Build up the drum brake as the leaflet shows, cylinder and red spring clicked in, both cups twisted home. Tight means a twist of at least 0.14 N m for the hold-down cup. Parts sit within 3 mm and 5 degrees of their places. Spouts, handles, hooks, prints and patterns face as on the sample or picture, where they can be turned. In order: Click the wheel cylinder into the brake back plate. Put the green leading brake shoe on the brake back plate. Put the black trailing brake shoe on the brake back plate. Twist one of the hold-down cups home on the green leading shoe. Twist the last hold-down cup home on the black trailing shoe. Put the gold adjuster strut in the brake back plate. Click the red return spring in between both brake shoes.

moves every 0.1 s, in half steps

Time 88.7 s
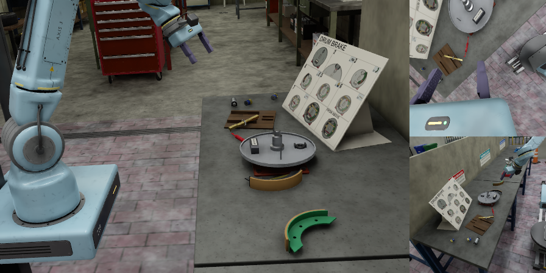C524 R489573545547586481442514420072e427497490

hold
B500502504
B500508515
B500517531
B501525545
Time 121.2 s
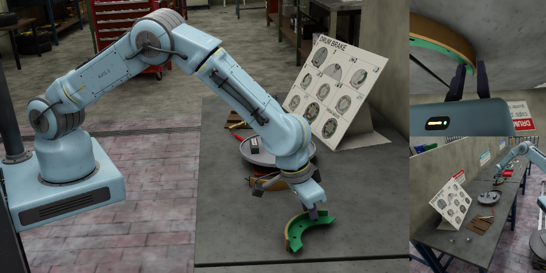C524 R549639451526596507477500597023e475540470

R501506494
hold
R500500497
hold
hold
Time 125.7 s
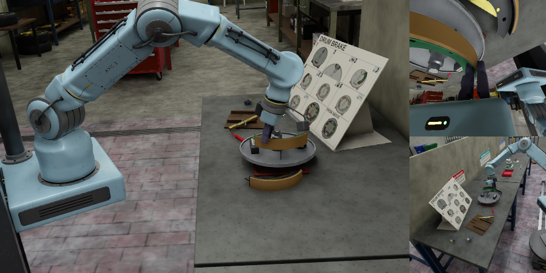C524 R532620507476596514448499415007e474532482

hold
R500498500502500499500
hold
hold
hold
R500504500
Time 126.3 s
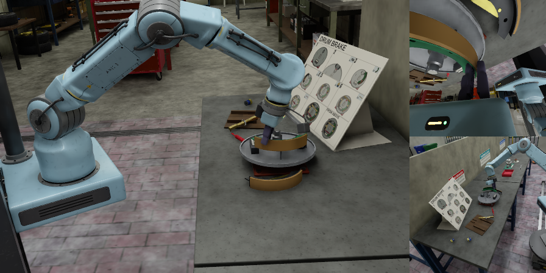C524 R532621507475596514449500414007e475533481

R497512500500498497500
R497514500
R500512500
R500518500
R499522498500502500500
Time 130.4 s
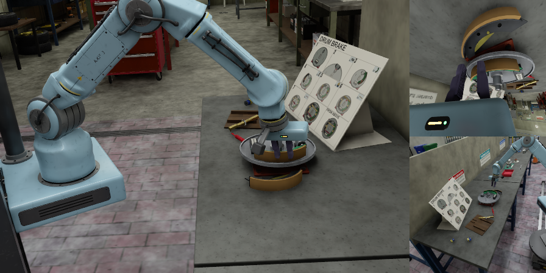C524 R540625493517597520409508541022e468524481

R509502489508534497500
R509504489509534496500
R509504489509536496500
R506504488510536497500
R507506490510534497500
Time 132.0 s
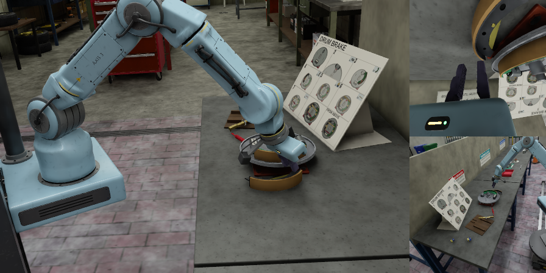C524 R544629488534591522448499585022e468526478

R505540511501500502500
R507546510
R506536505
R504524502
R504516499500502500478
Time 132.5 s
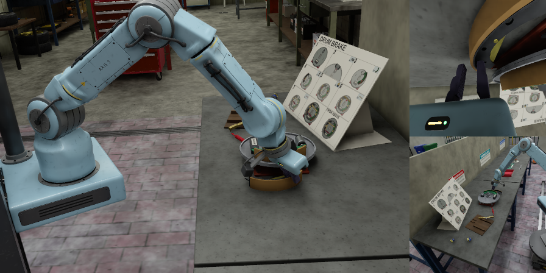C524 R546639490533592522448498586022e473532477

R502506496
R500502497500500500500
hold
R502500499
hold
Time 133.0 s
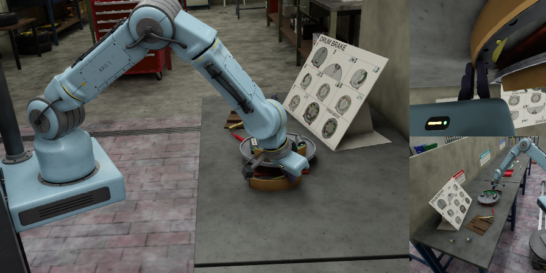C524 R546639490533592522449498586006e473533477

hold
R495494484
R492488469
R494478468
R496472478
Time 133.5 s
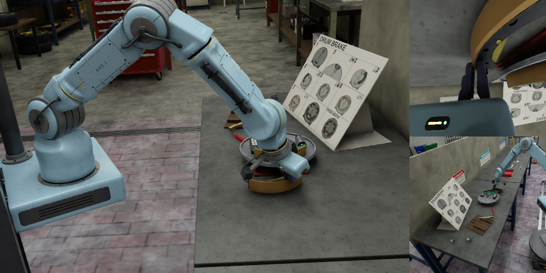C524 R545637484534592522449498586006e471532474

R497460490500504503500
R499452496500510503500
R500454503499522506500
R498464501499532508500
R499466506499536508500
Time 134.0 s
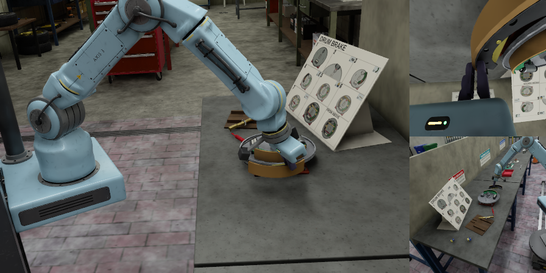C524 R545627484533593515466497594006e468524482

R498466507500538507500
R498466511502538506500
R498468514504536505500
R497470517505538504500
R499472518506538501500
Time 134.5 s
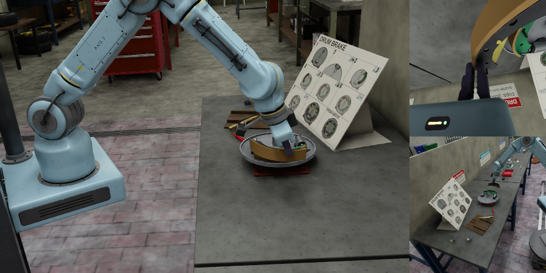C524 R544618487533594505502494600006e466518496

R499474523507536500500
R499474526508536501500
R496476525510536503500
R497478527511536502500
R498480528512536499500
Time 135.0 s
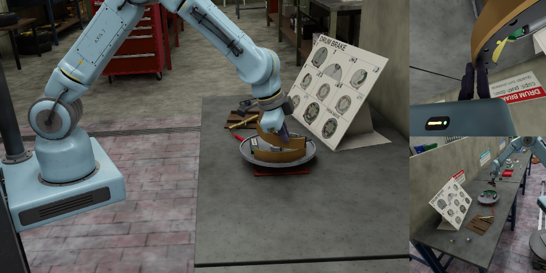C524 R544613494533594501536486592006e464515508

R498480528512536499500
R497484530513536501500
R497486530513536501500
R498486531513536501500
R496486532514534502500
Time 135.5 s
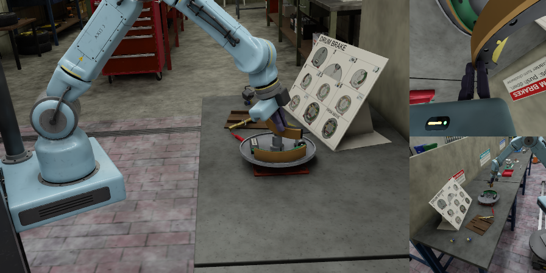C524 R543609502533594500565477573006e462513518

R496488532516534501500
R496490532516534501500
R496490532514534502500
R498490531514536502500
R496492532514536502500e498506541
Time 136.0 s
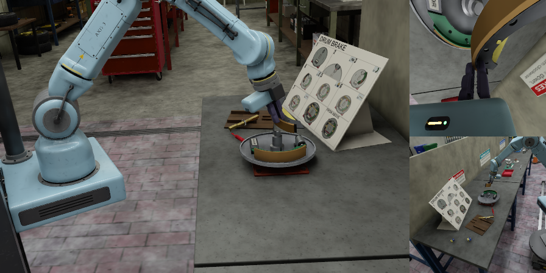C524 R542607510531595501584472547006e460513526

R498494531512532503500e497506540
R498494521508520501500e497504520
Re498500504
R499496498
hold
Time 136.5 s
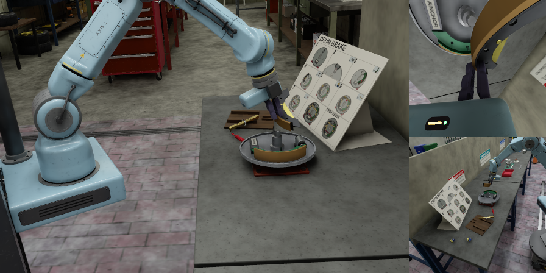C524 R542606514530595502590471531006e460514532

R500498503500502500500
R498496514506514501500
R498496528512528503500
R498496534514536505500
R498496534512536506500
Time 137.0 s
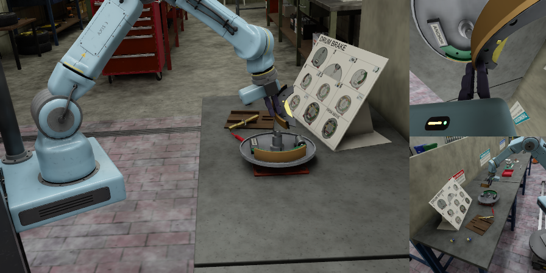C524 R542606520527596502596473509006e459516537

R496498532511534505500
R496498532511534505500
R495500534510536507500
R495500534510536510500
R495500531510536510500
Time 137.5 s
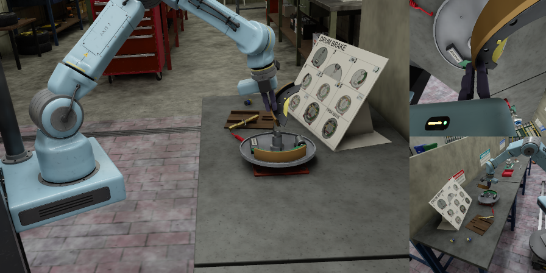C524 R540606529520598502595481474006e459519546

R497502530507536510500
R495504531504534512500
R495504531504534512500
R494504529503534515500
R494506526502532516500
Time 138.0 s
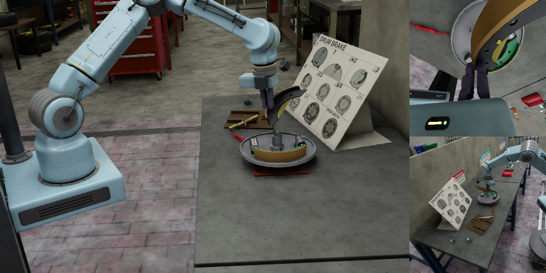C524 R539608537507600500582494444006e461526555

R494510526497532517500
R496508525496532518500
R495508524496532518500
R495510521493530518500
R494512519490528520500
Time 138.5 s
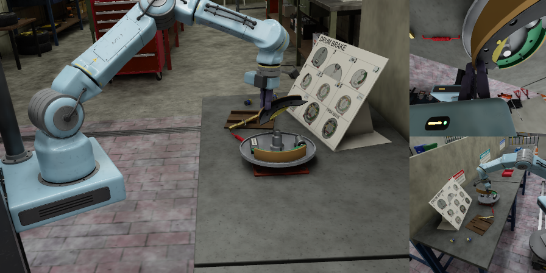C524 R538611542491599496564503423006e466536561

R494516519488528521500
R495516514488528521500
R495516511488526521500
R496516505485524521500
R495518504485522521500
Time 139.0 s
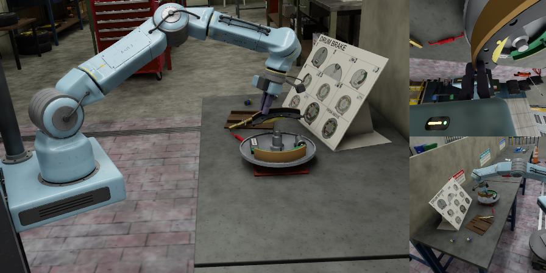C524 R536616546466593488540502408006e474548562

R497524502489514513500
R500528500
R500518500498500501500
hold
R500498500
hold
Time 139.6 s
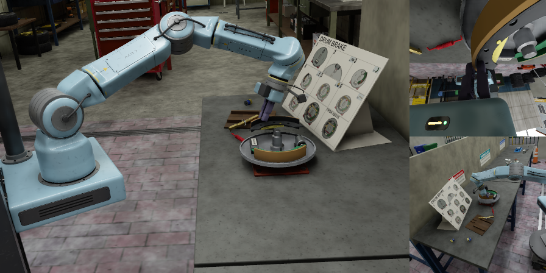C524 R536621546461591486536501407006e477554562

hold
R499504498499502498500
R498512497499504498500
R499514498500504500500
R500512500
R500516503
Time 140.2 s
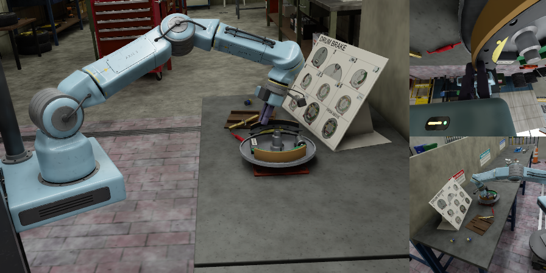C524 R535624546461591487534501406006e477556562

R500522503499498498500
R500522500
R500516497502500499500
R500508497
hold
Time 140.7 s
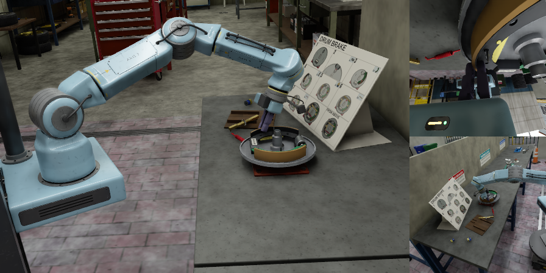C524 R535629546461591487534501406006e478559563

R500498500
hold
R500500500500500500510
hold
hold
hold
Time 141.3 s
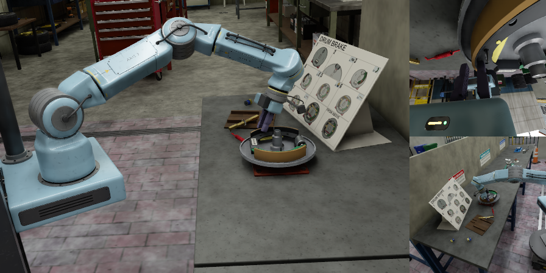C524 R535629546461591487534501406016e478559563

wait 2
R500494497
R502486496
R502474499502500496500
R501464509505500489500
R502464526509498479500
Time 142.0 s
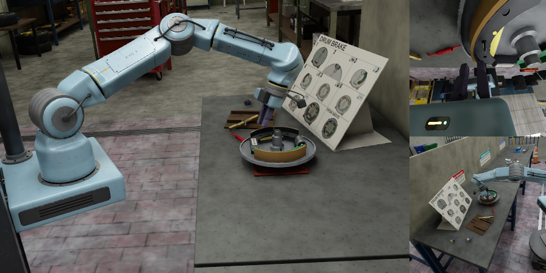C524 R536625545463592488534502406016e476554563

R502472543513496471519
R501480559515494469500
R501484569515492469500
R500488579516492468500
R499490590516492468500
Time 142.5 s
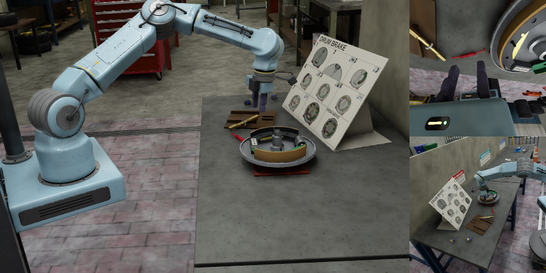C524 R536619560490599499540504408035e462544572

R499494600516490471500
R496496607516488474500
R494498608514490478500
R496500607511490482500
R497504608511488485500
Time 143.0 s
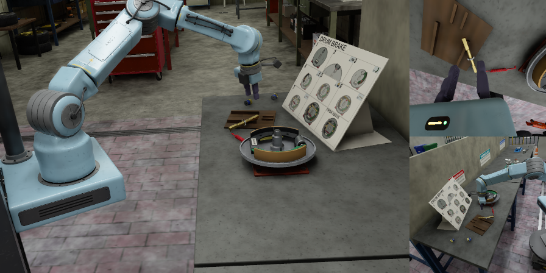C524 R535618590514598515550506414035e450542582

R496506607511488485500
R495510605511490485500
R495512605509490486500
R497514604509488486500
R498520606509488486500e485544531
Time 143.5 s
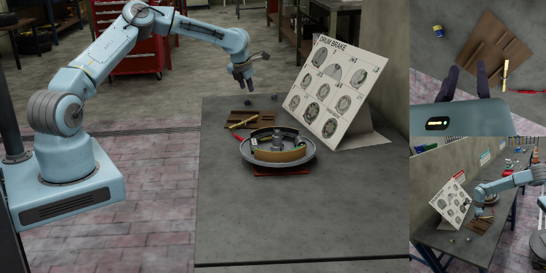C524 R533621619525593526560506420035e444549590

R498524603508490484500
R499530597507490485500
R503534582507492485500
R506538562507494485500
R507536540505496486500
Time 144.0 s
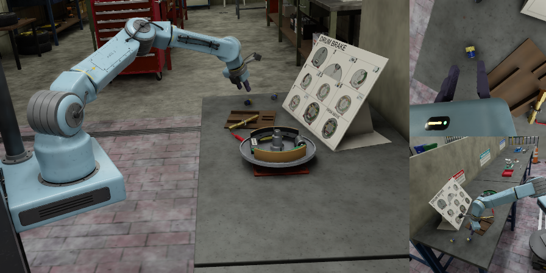C524 R533628642534588533566503425035e443562597

R507530520503496490500
R505518506
R503506500
hold
hold
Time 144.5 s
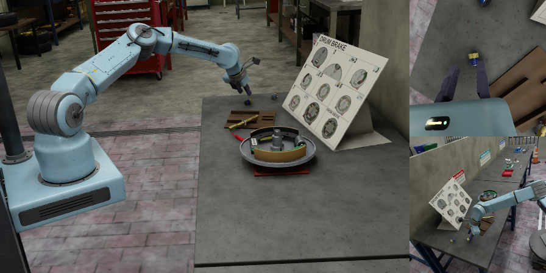C524 R534633646538585536568500426035e443566597

R508522501500502500500
R514542502500504500500
R514548505
R509534506
R504524505
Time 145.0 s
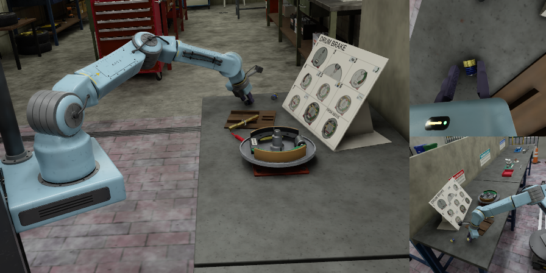C524 R537642647539585535566500425035e446573597

R501514504500500500465
R496506505
R498502504
hold
hold
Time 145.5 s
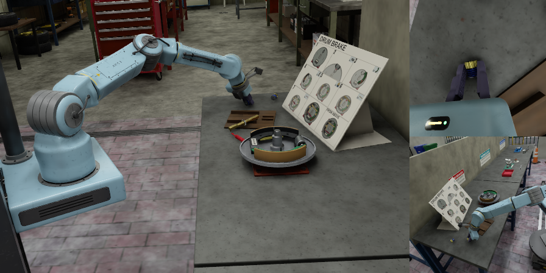C524 R537644648539585535566500425021e446575598

hold
R499480496498494501500
R499462486497488502500
R499456458494480499500
R501462430489472495500e502430479
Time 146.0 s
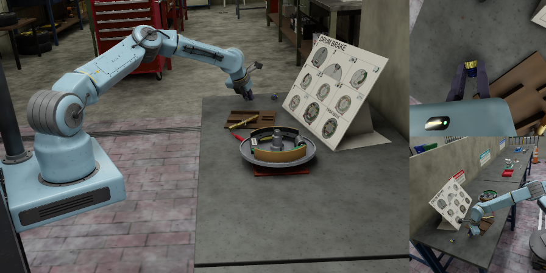C524 R537638644536586536573499431021e447567596

R501470413487468492500e503428473
R500480408485466489500e506434471
R500488408482466489500
R502490407482468489500
R501496406483468490500
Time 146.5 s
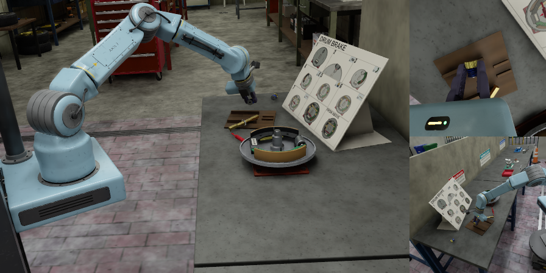C524 R537632617533588534590481462021e449549587

R501498406484466492500
R499500407486464498500
R499504407488464501500
R499506414494464505500
R496508424500466510500
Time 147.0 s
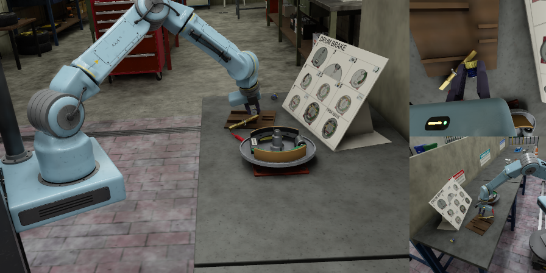C524 R537632595524590535597477492021e458539572

R497512431505468516500
R496512444510470520500
R495514452514472522500
R493516460515476524500
R496522474515480521500
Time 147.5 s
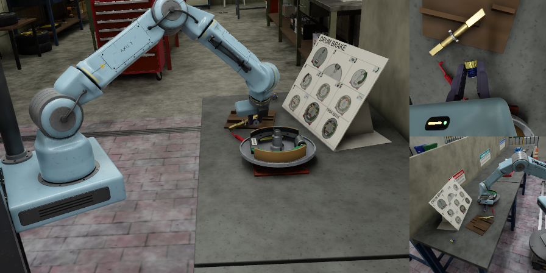C524 R535636579494587548598496520021e472540556

R498524487512486516500
R498516497507492510500
hold
R500502500
hold
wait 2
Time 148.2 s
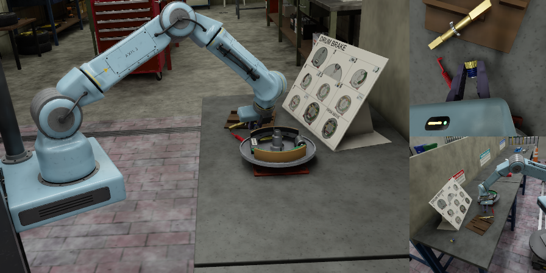C524 R535639578486584552597501524021e478545551

R500510500
R500520500
R500522500
R500516500
R500508500
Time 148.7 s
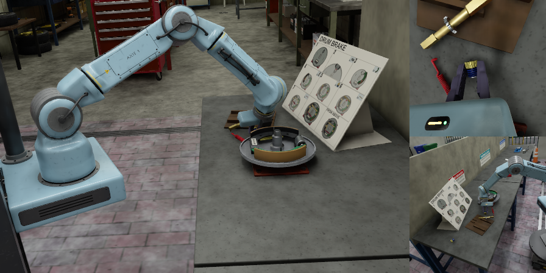C524 R535643578486584552597501524021e479548552

hold
hold
R500502500500500500510
R500502500500500500509
hold
hold
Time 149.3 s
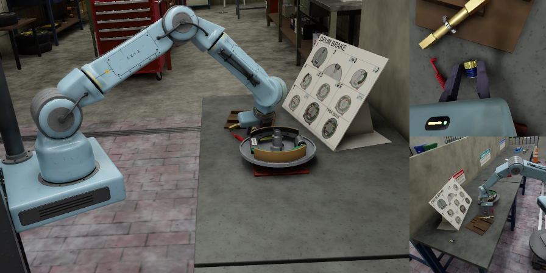C524 R535644578486584552597501524030e479548552

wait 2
R503494500
R506486501
R504474499496500498500
R502466499490500497500
R500472500479500495500
